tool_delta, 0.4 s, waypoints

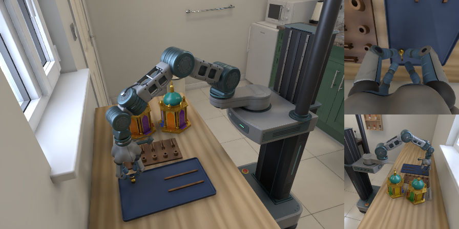R -211 666 633, 0 100 0, -46 0 -89, 32, tips 0 -26 157, 25 0 158, 0 25 157, -25 0 158. Base. Camera 730, -4 54 84, 100 7 0

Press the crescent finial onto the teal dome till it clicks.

R500500540500500500501t500500500i500500500m500500501r500500500 B500500500
